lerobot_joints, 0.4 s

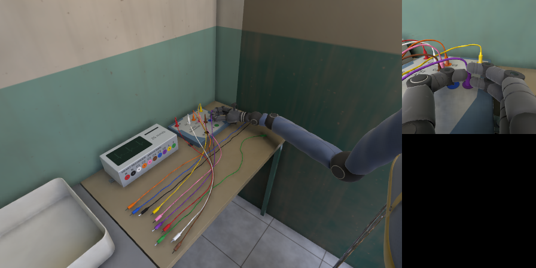R joints 12 12 27 73 -38 -4 98, 944 -514 61, 98 15 -13, 14 -99 -8, 1, tips 0 -14 159, 15 5 160, -15 13 161. Torso joints 930. Base. Camera 309 452 778, 48 -64 -60, -81 -59 -2
{"j1.pos": 12.5, "j2.pos": 11.6, "j3.pos": 26.5, "j4.pos": 72.8, "j5.pos": -37.7, "j6.pos": -4.2, "j7.pos": 97.6, "grip.pos": 0, "thumb_x.pos": 0.0, "thumb_y.pos": -14.3, "thumb_z.pos": 159.5, "index_x.pos": 15.2, "index_y.pos": 4.7, "index_z.pos": 160.3, "middle_x.pos": -15.2, "middle_y.pos": 12.9, "middle_z.pos": 161.1, "t1.pos": 930.5, "forward.pos": 0.0, "left.pos": 0.0, "turn_left.pos": 0.0}

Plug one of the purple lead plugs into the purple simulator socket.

{"j1.pos": 12.2, "j2.pos": 11.5, "j3.pos": 26.5, "j4.pos": 73.2, "j5.pos": -37.7, "j6.pos": -4.5, "j7.pos": 97.6, "grip.pos": 10, "thumb_x.pos": 0.0, "thumb_y.pos": -19.6, "thumb_z.pos": 158.9, "index_x.pos": 15.2, "index_y.pos": 19.0, "index_z.pos": 159.8, "middle_x.pos": -15.2, "middle_y.pos": 18.2, "middle_z.pos": 159.5, "t1.pos": 930.4, "forward.pos": 0.0, "left.pos": 0.2, "turn_left.pos": 0.0}
